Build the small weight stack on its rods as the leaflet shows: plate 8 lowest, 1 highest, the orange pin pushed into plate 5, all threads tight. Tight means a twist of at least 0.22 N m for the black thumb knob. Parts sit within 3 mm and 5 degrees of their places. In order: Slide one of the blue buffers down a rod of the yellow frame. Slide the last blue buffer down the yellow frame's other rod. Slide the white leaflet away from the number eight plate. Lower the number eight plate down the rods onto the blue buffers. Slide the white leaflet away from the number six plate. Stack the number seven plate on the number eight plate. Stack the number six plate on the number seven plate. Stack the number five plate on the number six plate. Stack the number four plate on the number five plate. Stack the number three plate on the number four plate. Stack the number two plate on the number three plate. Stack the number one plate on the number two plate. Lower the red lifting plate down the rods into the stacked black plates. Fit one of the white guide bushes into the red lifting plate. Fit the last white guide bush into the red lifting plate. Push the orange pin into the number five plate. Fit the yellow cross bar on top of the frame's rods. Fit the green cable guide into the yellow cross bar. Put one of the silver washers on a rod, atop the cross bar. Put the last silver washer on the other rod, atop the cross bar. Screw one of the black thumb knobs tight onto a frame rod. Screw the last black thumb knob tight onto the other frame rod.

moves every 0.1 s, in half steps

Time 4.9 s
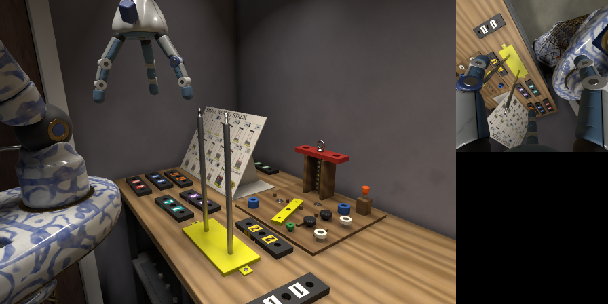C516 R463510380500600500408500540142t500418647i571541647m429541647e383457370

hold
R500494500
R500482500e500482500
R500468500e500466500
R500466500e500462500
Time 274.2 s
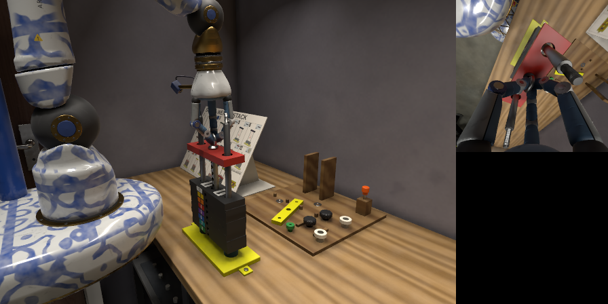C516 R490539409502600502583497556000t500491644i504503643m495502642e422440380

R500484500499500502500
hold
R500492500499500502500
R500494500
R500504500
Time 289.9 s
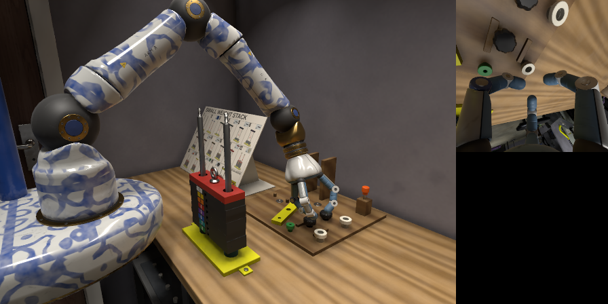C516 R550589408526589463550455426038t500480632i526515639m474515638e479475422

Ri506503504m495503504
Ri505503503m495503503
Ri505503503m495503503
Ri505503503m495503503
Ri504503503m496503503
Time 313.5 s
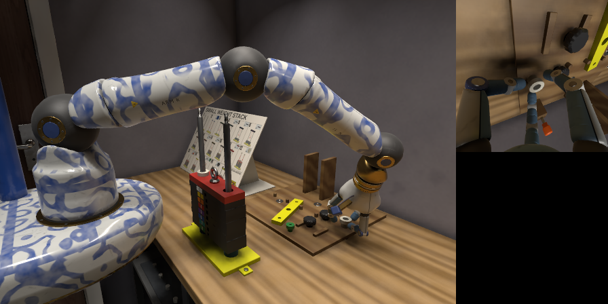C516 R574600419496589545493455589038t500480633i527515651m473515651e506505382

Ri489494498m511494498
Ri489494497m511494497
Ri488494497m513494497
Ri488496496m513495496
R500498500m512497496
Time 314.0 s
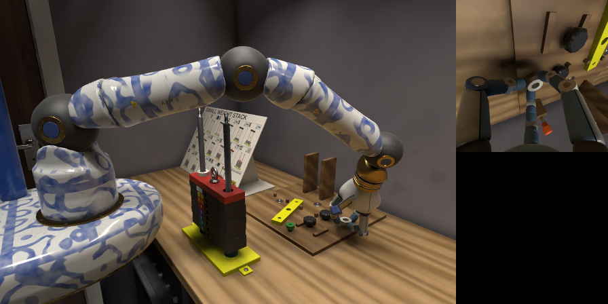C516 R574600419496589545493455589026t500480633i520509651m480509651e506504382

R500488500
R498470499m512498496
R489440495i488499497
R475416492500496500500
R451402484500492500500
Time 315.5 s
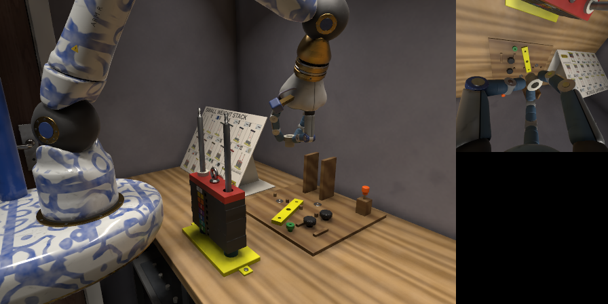C516 R531536405489589544475455586026t500480633i520508651m480508651e462449376

R411412474501488503500
R407420472501488503500
R406430473501488503500
R417446475501490503500
R433462480501492503500
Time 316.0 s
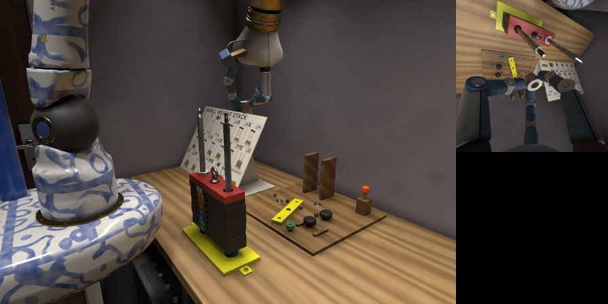C516 R507517398486589542467455583026t500480633i520508651m480508651e438441379

R453476485500494504500
R470486491500496504500
hold
R497498498
hold
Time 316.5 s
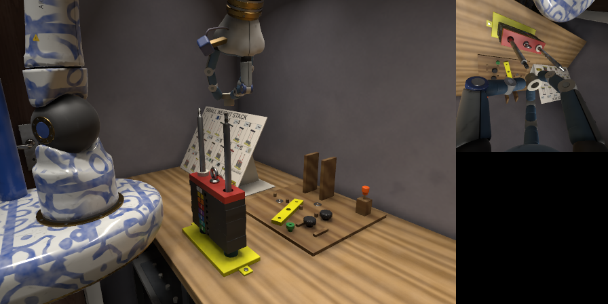C516 R500513396483589542466455582026t500480633i520508651m480508651e432440380

hold
R494506494
R491516488501498503500
R493528489
R497536493
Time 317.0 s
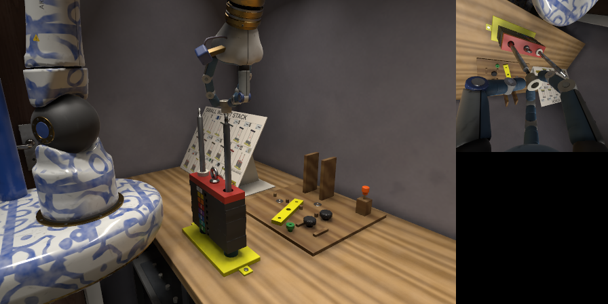C516 R498518394481589542466454582026t500480633i520508651m480508651e433440380

R498532496
R498522499
R498514499
R499510497
R501506498
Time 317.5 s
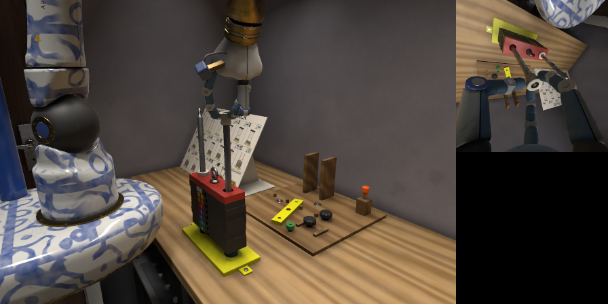C516 R498523393481589542466454582026t500480633i520508651m480508651e434440379

R503504502
R501504505
R498504503
R497504501
R497504498
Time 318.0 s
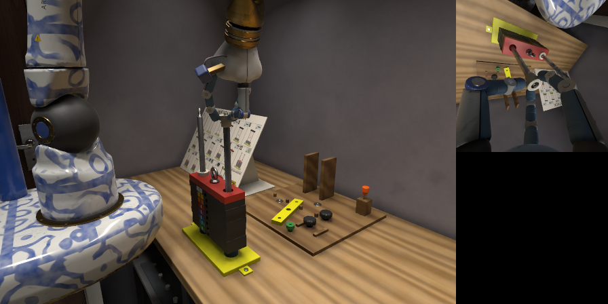C516 R498524394481589542466454582026t500480633i520508651m480508651e434440379

R499506497
R501506498
hold
hold
hold
R500514500
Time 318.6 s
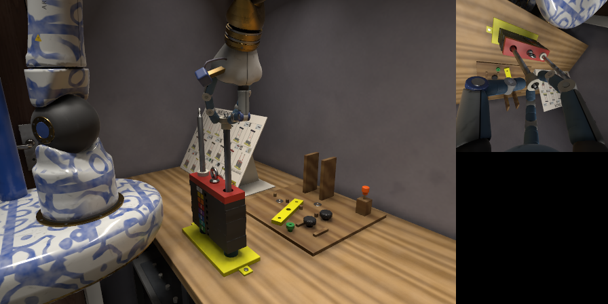C516 R498525394481589542466454582026t500480633i520508651m480508651e435441379

R500534500
R500564500
R500588500
R503598499
R501596498498502499500
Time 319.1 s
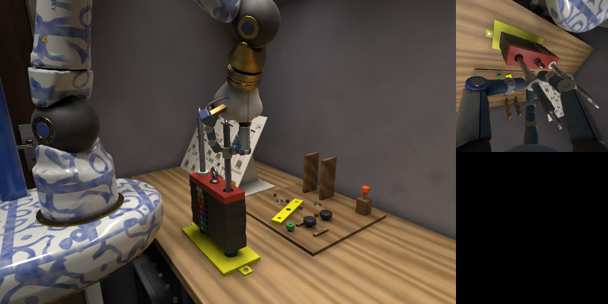C516 R498543394481588543466453582026t500480633i520508651m480508651e444442377

R498580499
R498558499
R500540500498500499500
R500528500
R501516503
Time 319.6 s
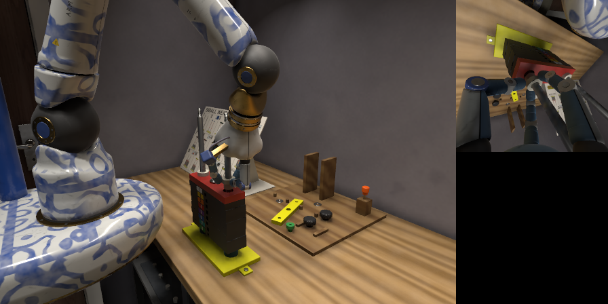C516 R498559394481589542466454582026t500480633i520508651m480508651e453445374

R501506503
R499502502
R498502499
R499502497
R499502497
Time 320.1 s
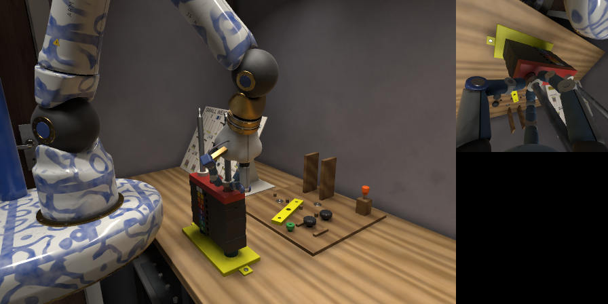C516 R498560394481589542466454582026t500480633i520508651m480508651e453446374

R501504498
hold
R503502499
R502502501
R501506503
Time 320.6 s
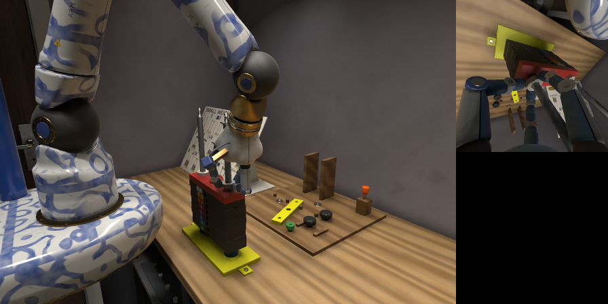C516 R498561394481589542466454582026t500480633i520508651m480508651e454446374

R499508502
R498512499
R499512497
R500508500
hold
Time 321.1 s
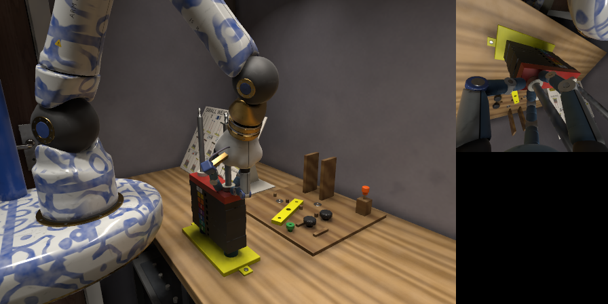C516 R498562393481589542466454582027t500480633i520510651m480510651e456446373

R499508502m512496496
hold
Ri509505501m492505501
Ri510505501m491505500
Ri510505500
Ri512504500m489504500
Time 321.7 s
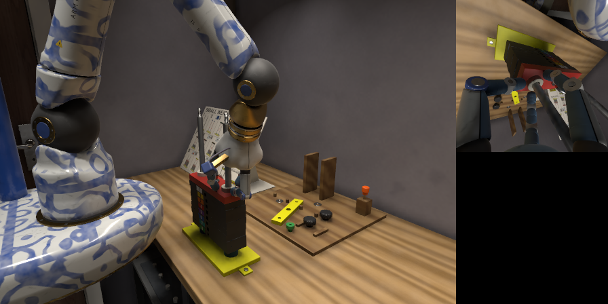C516 R498563394481589542466454582039t500480633i528515651m472514651e456447373

Ri514503500m488506500
Ri508504499m492505499
Ri505505498m495505498
Ri504506497m496504497
Ri503504497m497503497
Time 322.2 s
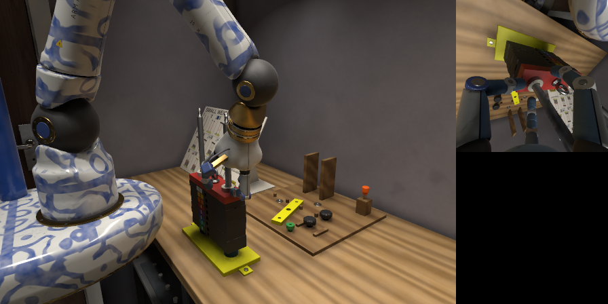C516 R498563394481589542466454582055t500480633i539521649m463521649e456447373

Ri500502498
Ri499500498m500501499
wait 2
R503492495
R505486489
R506486487
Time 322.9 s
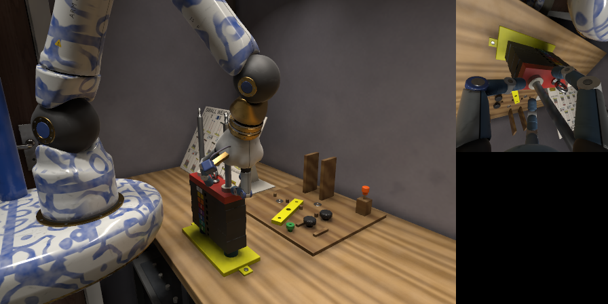C516 R499561392481589542466454582057t500480633i539522647m461523647e455446373

R503488490
R503492495
hold
hold
hold
Rt500497502i502501500m498501500
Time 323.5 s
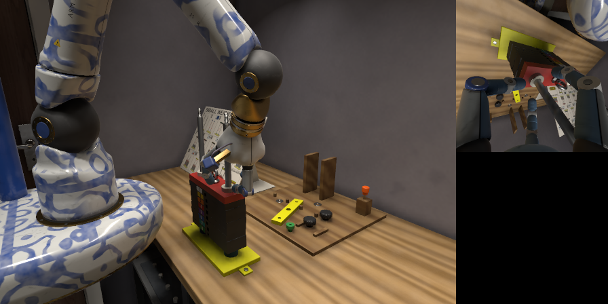C516 R499560391481589542466454582057t500480633i539522647m461523647e455446373

Rt500484511i509506502m490505502
Rt500461516i521512502m479512502
Rt500449511i527516500m474515500
Rt500457502i522513498m478513497
hold
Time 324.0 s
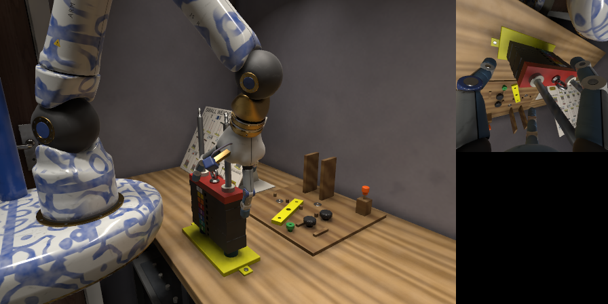C516 R499560391481589542466454582140t500423648i568539648m432539648e455446373

hold
Rt500497499
hold
hold
R507500485500504500500t500508500i496497500m505497500
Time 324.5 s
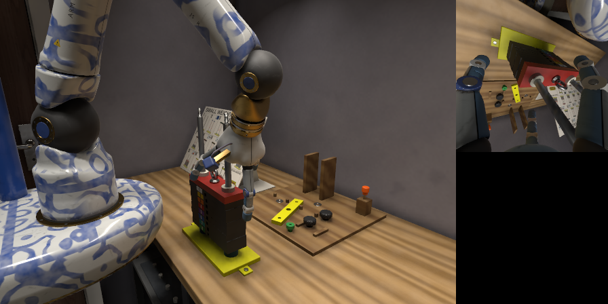C516 R499560391481589542466454582142t500418647i570541647m430541646e455446373

R515500467500510500500t500513500i491494500m510494500
R532500440498520499500t500511500i490494500m511494500
R549500420497528501500t500508500i491495500m510494500
R571504414496538500500t500506500i491495500m510494500
R590508426494546499500t500505500i491495500m510494500
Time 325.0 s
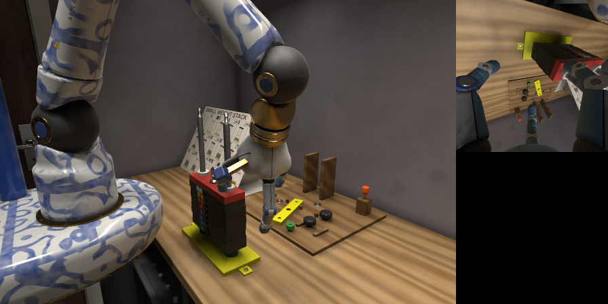C516 R513561373492590544488456589111t500435647i555532647m446531647e460449367

R603512465494550499500t500505500i491495500m510494500
R610514508496550500500t500506500i491495500m510494500
R610516550496548500500t500508500i491495500m510494500
R602516578494542499500t500508500i491495500m510494500
R595516593495538497500t500509500i490494500m510494500
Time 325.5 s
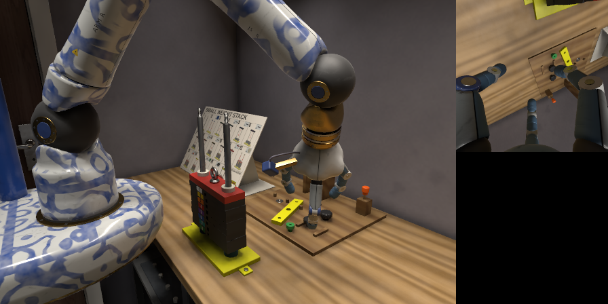C516 R541565382508592539526460588082t500446647i542524647m461522647e472456369

R591514600497536498500t500508500i490494500m511494500
R589514601498536499500t500508500i489494500m511494500
R589516601497536498500t500510500i489494500m511494500
R589516601497534498500t500512500i489494500m505497500
R588514602497534498500t500512500i494497500m505497500
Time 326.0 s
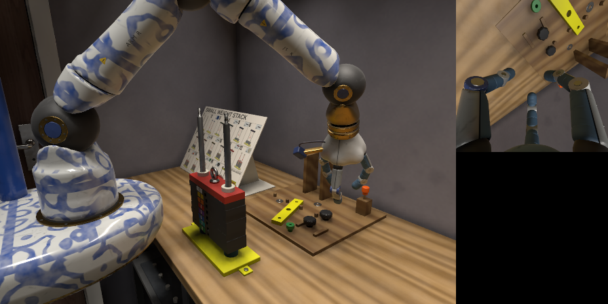C516 R565569407519593532553463576049t500462647i526515647m475514647e484465384

R586514601498534499500t500513500i495497500e538554584
R583514598498534499500t500504499i495497498m505497499
R570514585497528498500t500510496i485491493m514492494
R556510569498522496500t500504500i500500499m499500500
R538506549499516497500t500506499i496497498m504498498
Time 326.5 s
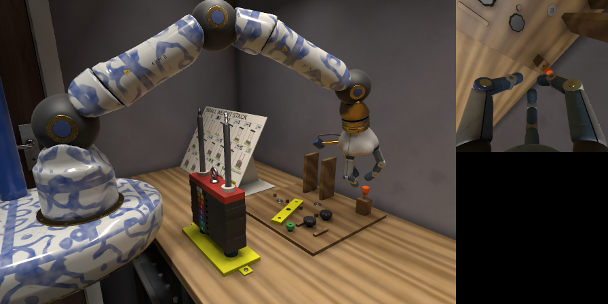C516 R584573428525594523571466562027t500474646i517510644m482510645e493481403

R523502531501510498500t500498502i507504503m493504503
R511500516t500499501
hold
hold
hold
R501502503
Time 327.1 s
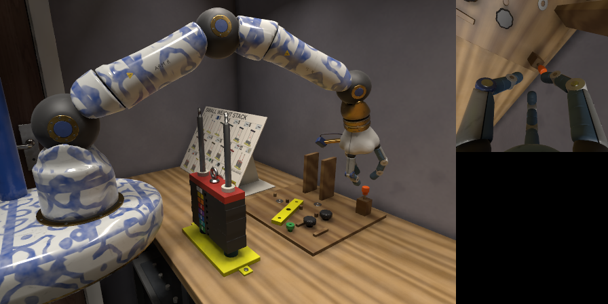C516 R586573431526594523573465559035t500474647i522513646m478513647e494485406

R505506515499500502500e506514501
R512510531498504503500e516528496
R523512540496508502500e522540490
R532504536498512499500e524546487
R533498522500514496500e519538488
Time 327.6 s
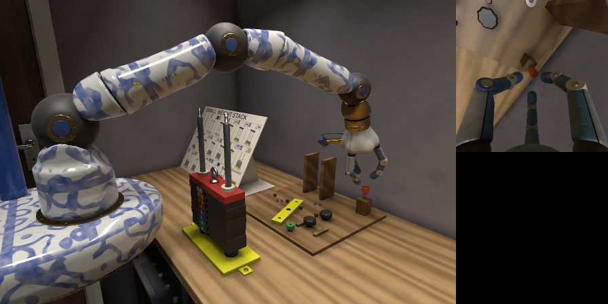C516 R591575438526595520576467556036t500474647i522513646m478513647e499493404

R523496509502510497500e510522492
Re506508494
hold
hold
hold
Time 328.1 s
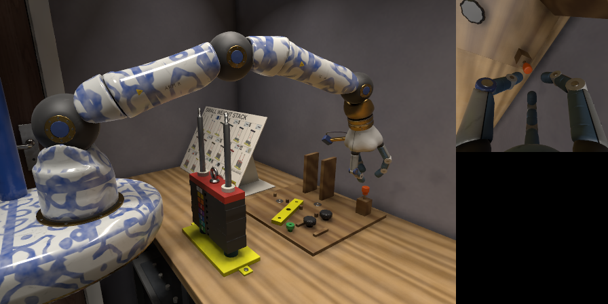C516 R594575439528594519578466552036t500474647i522513646m478513647e501496403

R499510502500502500500
R500524504
R501540505
R500548504
R499540502
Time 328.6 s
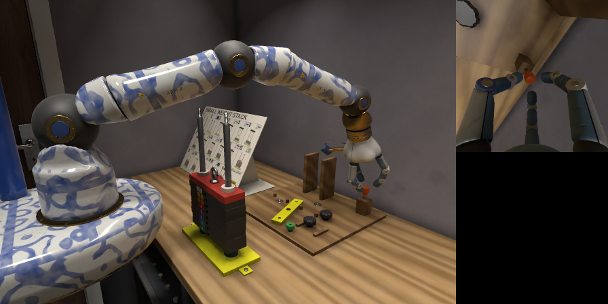C516 R594583440528594519579466552036t500474647i522513646m478513647e502500404

R499526502
R500512500
R500504500
hold
hold
Rt500505500i496498500m505497500
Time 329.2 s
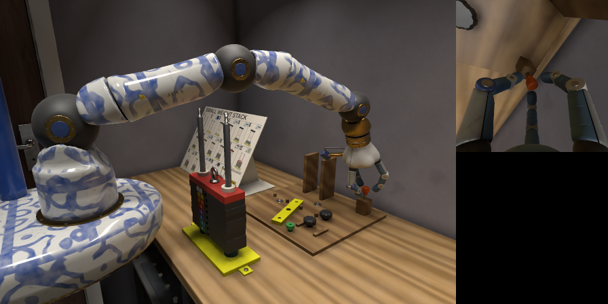C516 R594586440528594519579466552035t500474647i522513646m478513647e502502404

hold
Rt500505500i496498500m505497500
Rt500505500i496498500m505497500
Rt500505500i496498500m505497500
Rt500505500i496497500m505497500
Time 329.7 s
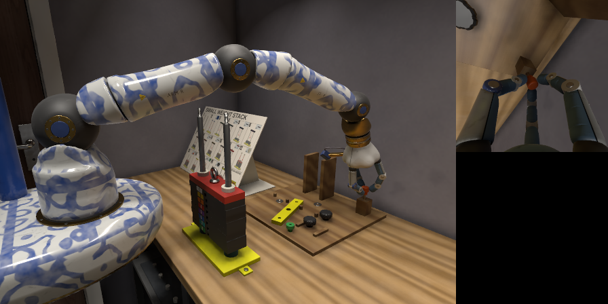C516 R594586440528594519579466552019t500483647i516510646m485508647e502502404

Rt500505500i496497500m505497500
Rt500501500i500499500m502499499
Rt500509495i489493493m513493492
Rt500518489i478487485m523486483
Rt500524485i471484478m530483476
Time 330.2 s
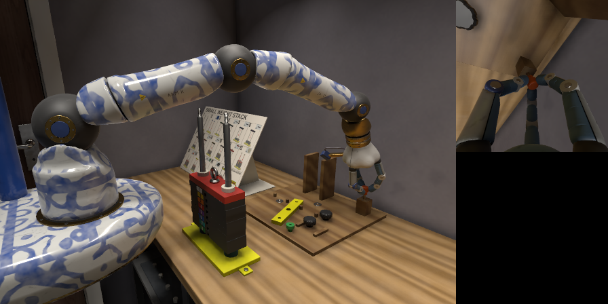C516 R593586440528594519579466552014t500486646i514508646m488507646e502502404

Ri472484479m529483477
R500496500t500522487m528484478
hold
R500492500
R502488501
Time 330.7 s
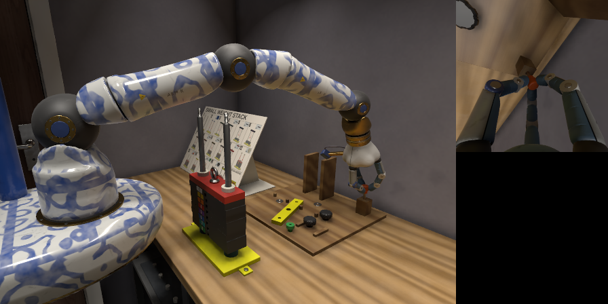C516 R593585440528594519579466552013t500486645i514508646m488507646e502502404

R500482500
R500476500
R500470500
R500464500
R500456500
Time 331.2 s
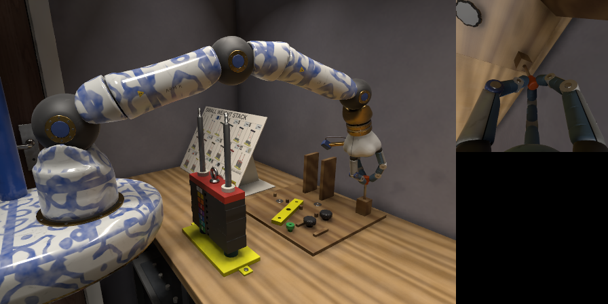C516 R593577440528594519579466552013t500486645i514508646m488507646e501498404

R500452500
R500454500
R500460500
R494464491500504500500
R483462478500508500500
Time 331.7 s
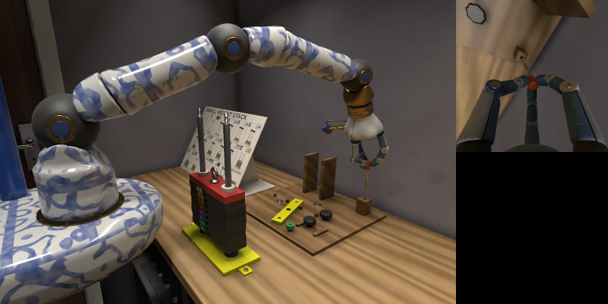C516 R593566439529594518579466550013t500486645i514508645m488507646e499492403

R466470456500514500500
R447482430500520500500
R435492411500526500500
R429494405500530500500
R429496405499532502500
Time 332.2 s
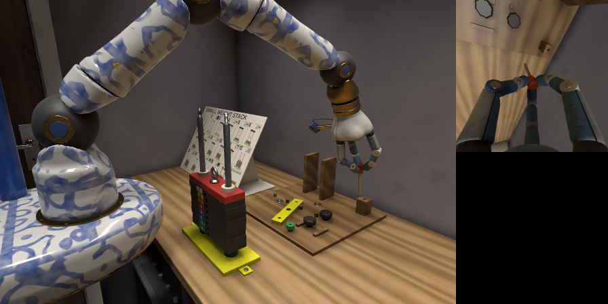C516 R579563421533593513587464534013t500486645i514508645m488507646e487470396

R427496404499530502500i472485480
R427498404499530502500
R425496403501532503500
R427496404500530504500
R430496404498530503500
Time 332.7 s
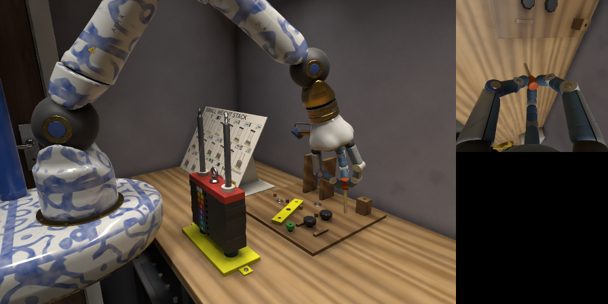C516 R558562392535594503593465506013t500486645i513508645m488507646e472455389

R431498406499530502500
R431498409499530502500
R439498419499526502500
R452498433499520502500
R465498450499516502500
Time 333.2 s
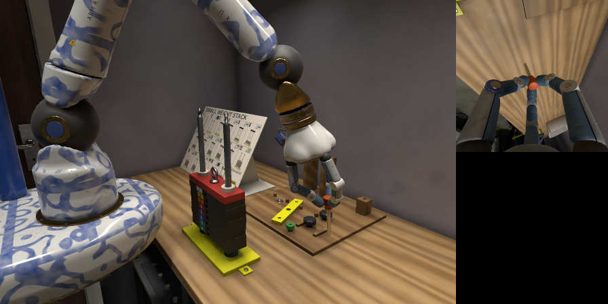C516 R542561371535594495592465485013t500486645i513508645m488507646e461448384

R478498468499510502500
R489498484499506502500
hold
hold
hold
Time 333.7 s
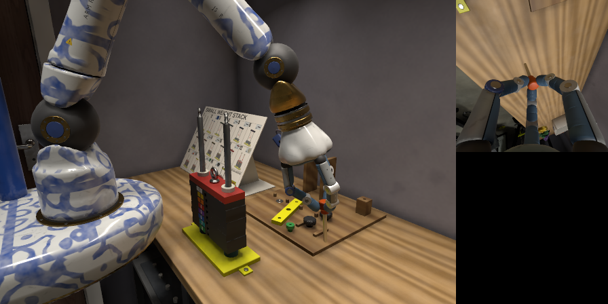C516 R540561367534594493592465481013t500486645i513508645m488507646e459448383

B498499500
B491498500
B480497500
Rm529485479 B470496500
B461495499
